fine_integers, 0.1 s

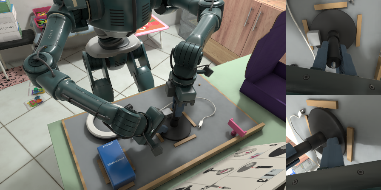R 547 -89 37, -12 70 -70, 12 -69 -71, 0. L 541 -41 101, 1 0 -100, 95 -31 1, 21. Base. Camera 878 -368 598, -62 36 -69, 48 88 3
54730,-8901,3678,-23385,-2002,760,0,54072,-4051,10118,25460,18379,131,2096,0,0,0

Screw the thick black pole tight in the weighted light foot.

54453,-9148,2596,-23593,-1983,948,0,54209,-4028,10019,26974,15882,173,1508,-9,4,0
